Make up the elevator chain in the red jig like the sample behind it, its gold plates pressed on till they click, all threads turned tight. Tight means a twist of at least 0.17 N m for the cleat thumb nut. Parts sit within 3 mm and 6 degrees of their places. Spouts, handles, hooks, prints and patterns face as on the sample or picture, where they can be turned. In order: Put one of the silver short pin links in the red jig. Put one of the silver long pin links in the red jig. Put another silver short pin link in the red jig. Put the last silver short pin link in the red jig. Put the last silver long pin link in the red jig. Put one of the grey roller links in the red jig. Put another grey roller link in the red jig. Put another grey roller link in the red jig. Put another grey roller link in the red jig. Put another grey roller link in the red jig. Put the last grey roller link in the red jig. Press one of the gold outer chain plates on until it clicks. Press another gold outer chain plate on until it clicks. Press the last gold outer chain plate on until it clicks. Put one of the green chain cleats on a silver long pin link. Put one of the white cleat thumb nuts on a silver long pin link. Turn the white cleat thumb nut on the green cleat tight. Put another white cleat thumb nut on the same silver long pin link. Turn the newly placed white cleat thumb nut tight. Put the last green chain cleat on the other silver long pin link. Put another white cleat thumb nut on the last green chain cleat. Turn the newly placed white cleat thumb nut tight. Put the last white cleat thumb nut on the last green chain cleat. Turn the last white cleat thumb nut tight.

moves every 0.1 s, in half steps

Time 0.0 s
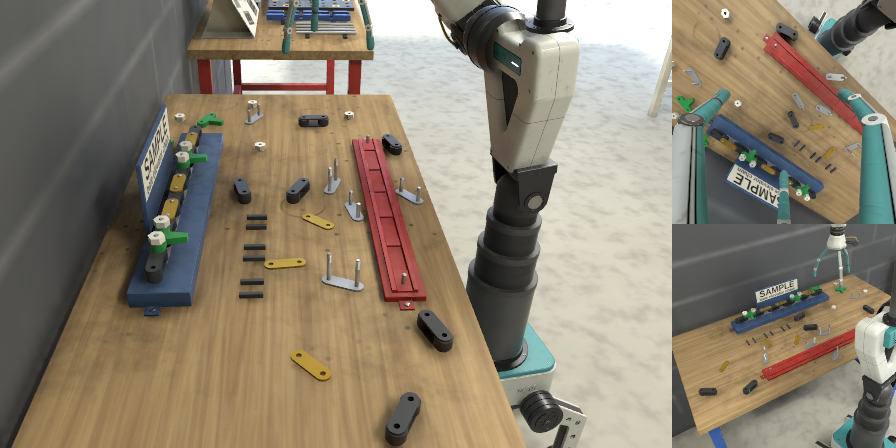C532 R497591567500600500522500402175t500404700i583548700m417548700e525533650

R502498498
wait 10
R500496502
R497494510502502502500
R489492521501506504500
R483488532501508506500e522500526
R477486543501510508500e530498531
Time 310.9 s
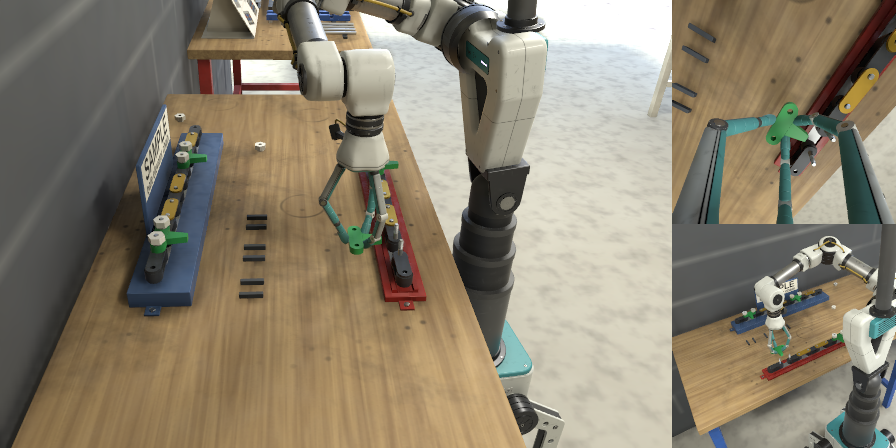C532 R516651481500600499600500507026t500480699i515511699m485511699e488560564

R596432502
R592440504
R576460502502502498500
R556484502i479480490m521481490
R536502500
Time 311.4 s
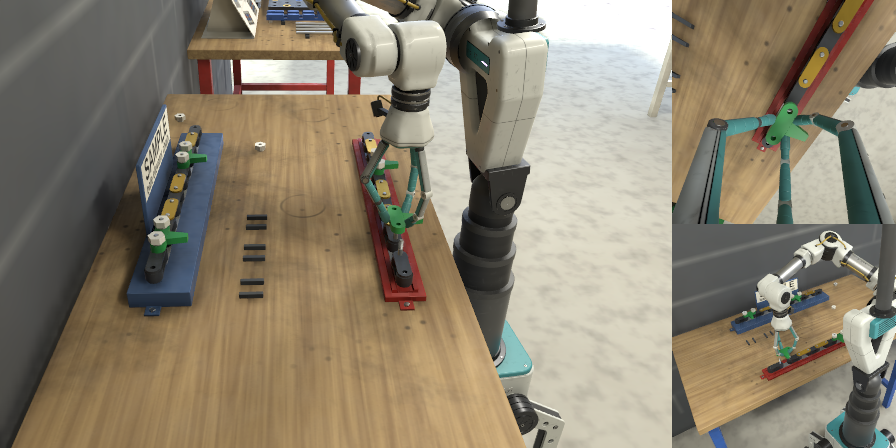C532 R532642482500600500600500506026t500480699i516511699m485511699e493553560

R518512500
R508510499
hold
Ri479480490m520481490
hold
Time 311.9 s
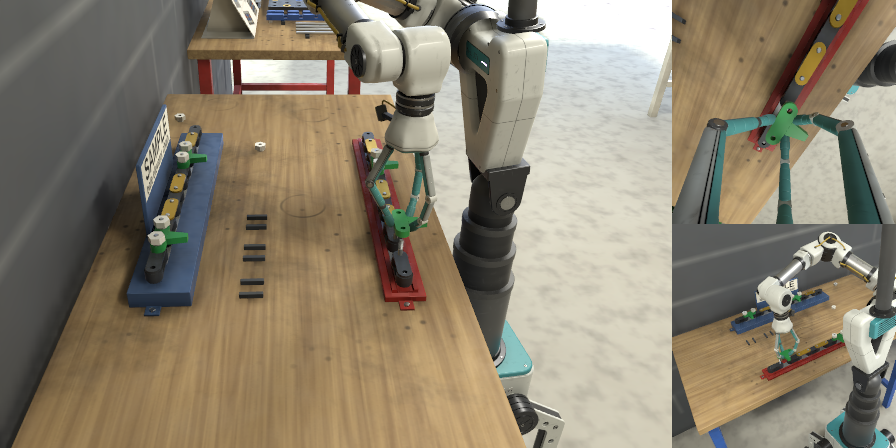C532 R534643481500600500600500506026t500480699i516511699m485511699e493553559

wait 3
Ri480480491m519481491
hold
hold
R502500500500498502500
R502502500500498504500
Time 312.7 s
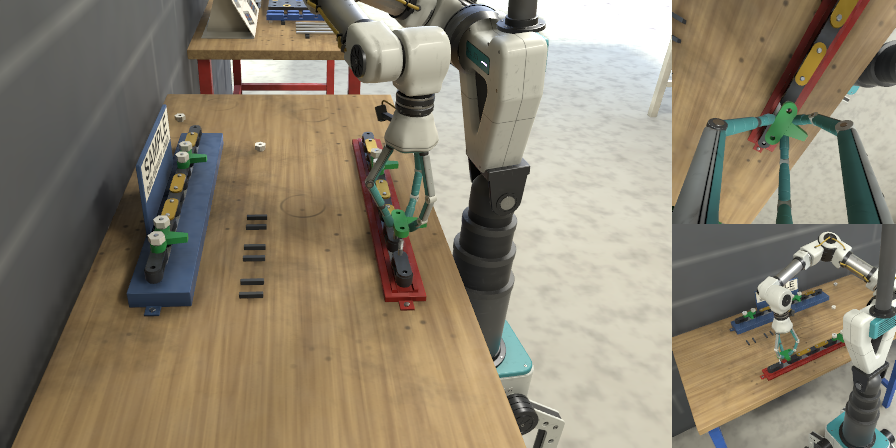C532 R533643481500600500600500506026t500479699i516510699m484510699e493553559

R502504500i481480490m519481491
R502504500500498502500
R502504498500498502500
hold
R502504498i482480490m517481491
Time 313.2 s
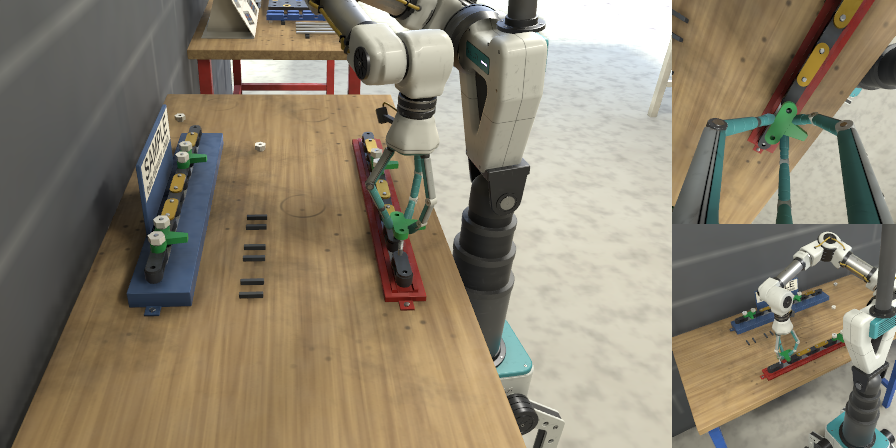C532 R533645481498600500600502508026t500479699i516510699m485510699e494553558

R502506500
R502510500
R502512500
R502514498
R502514498
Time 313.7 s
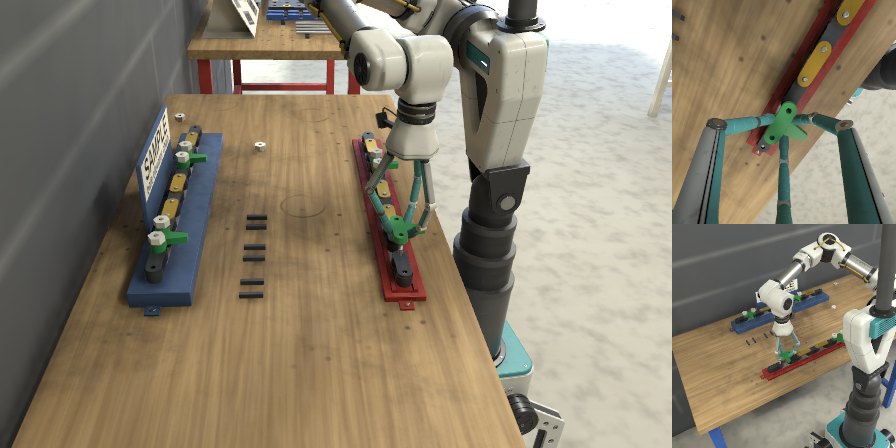C532 R533647481498600500600502508026t500478699i516509698m484509698e493554558

R502514500
R502514500i483480491m517482492
R502512500
R502512500
R502514500
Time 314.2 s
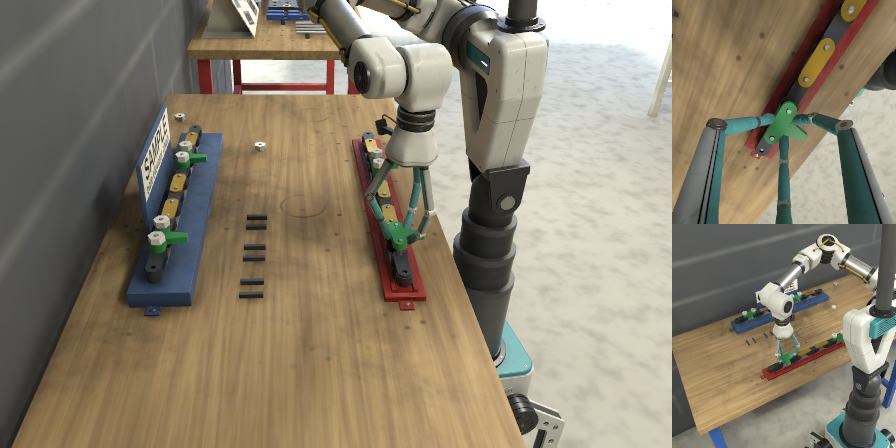C532 R533650481498600500600502508026t500478699i516509699m484509699e493555557

R502514500
R502514500i484479491m516481492
R502514500
R502512500
R502510500
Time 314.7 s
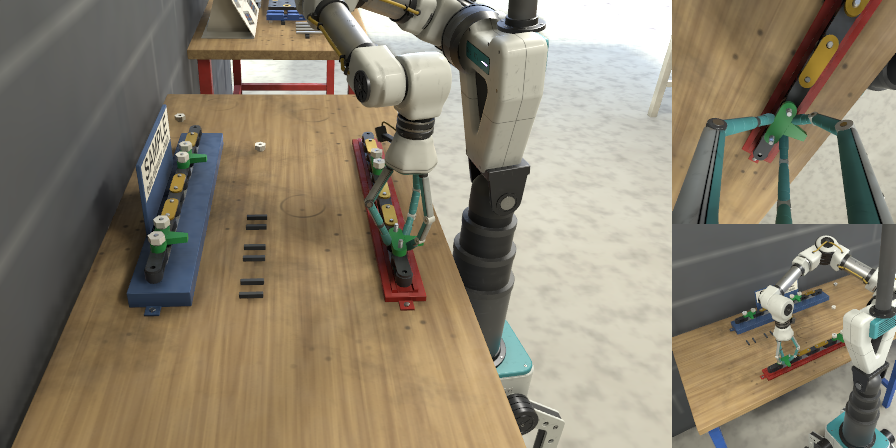C532 R533653481498600500600502508026t500478699i516509699m484509699e493557556

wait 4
Rt500525492i485479492m515482493
hold
hold
hold
Rt500513497i492490497m507490497
Rt500499500i499500500m500500501
Ri501500500m499500500
Rt500499500i501500500m499501500
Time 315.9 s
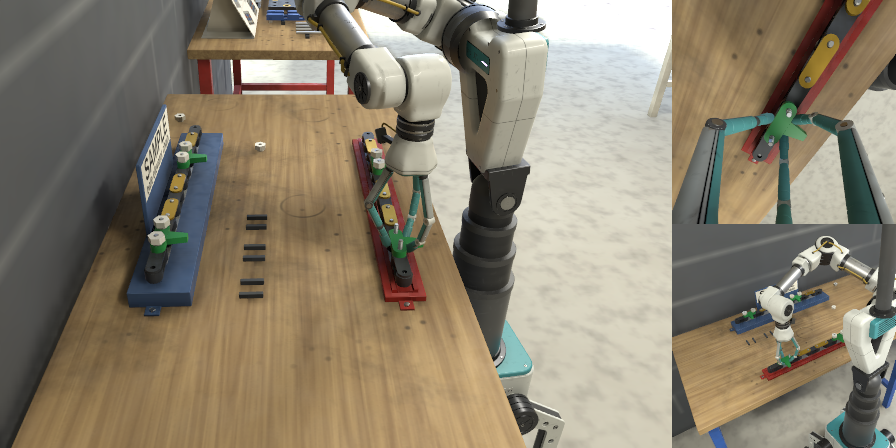C532 R533654482498600500600502508030t500476700i517511699m483511699e493557556

Rt500499499i502500499m498500499
Rt500498500i503501500m498501500
Rt500494500i508503500m493503500
R502500498t500496500m493503500
Rt500499500m495502500
Rt500501500m499501500
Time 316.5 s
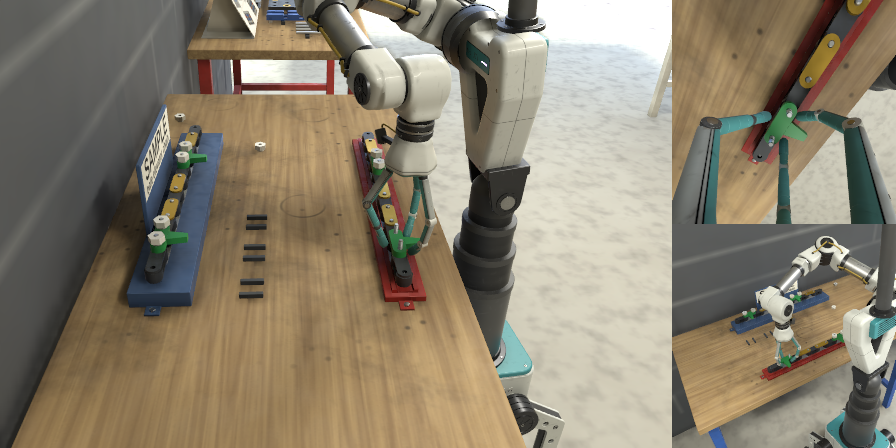C532 R533654481498600500600502508044t500471700i525514699m475514699e493557556

R502490500
R502472500
R493452513500496500500
R478440536500488500500
R461442564500472500500
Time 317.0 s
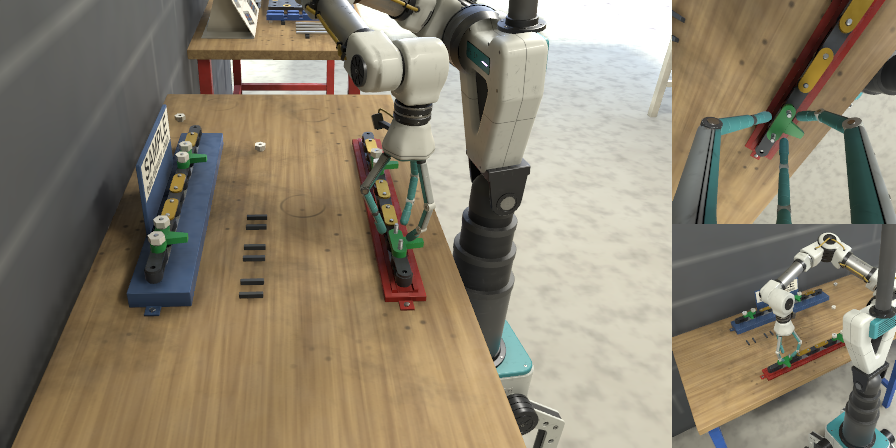C532 R532648483498600500599502510044t500472700i525514699m476514699e492555560

R444458591500450500500
R434476608500430500500
R429494617502416500500
R427502617502408500500
R427506617502404500500e465542641
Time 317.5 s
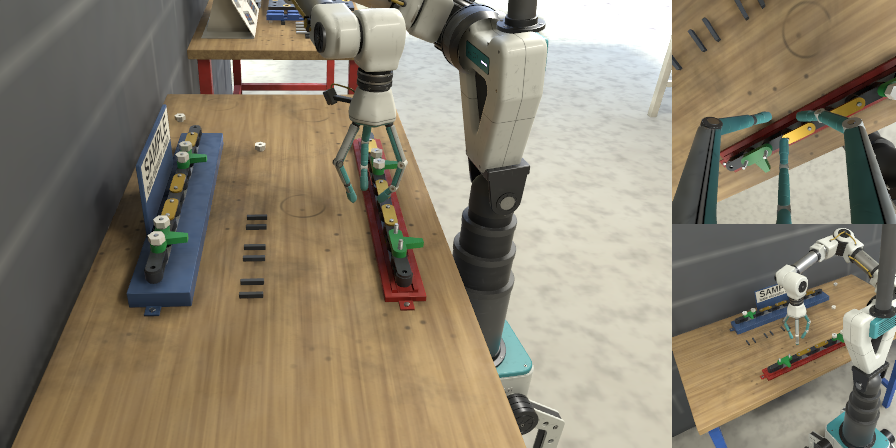C532 R517643507499600499579502561044t500472700i525514699m476514699e482557585

R427506615502402500500e475540644
R427506617502402500500
R429506615502400500500
R429506615502400500500
R428508613502400500500
